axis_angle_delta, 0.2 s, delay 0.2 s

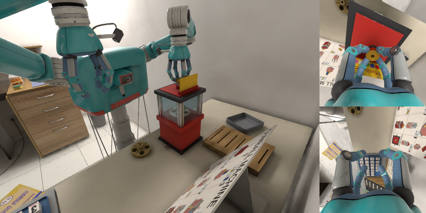R 433 -326 382, -1 0 -100, 54 -84 0, 43, tips 0 -28 123, 28 0 123, 0 28 123, -28 0 123. L 457 25 315, 0 0 -100, -80 60 0, 26, tips 0 19 122, 19 0 123, 0 -20 122, -19 0 123. Base. Camera 760 -479 484, -57 69 -45, 79 61 -7

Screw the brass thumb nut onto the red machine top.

right position: 0.0 0.0 0.0; thumb: 0.0 0.0 0.0; index: 0.1 0.0 0.0; middle: 0.0 0.0 -0.1; ring: -0.1 0.0 0.0
left position: 0.0 -0.1 0.1; rotation: -0.31 -0.08 0.95 0.2; gripper: 3.4; thumb: 0.0 0.4 0.1; index: 0.5 0.0 0.0; middle: 0.0 -0.3 0.0; ring: -0.4 0.0 0.0
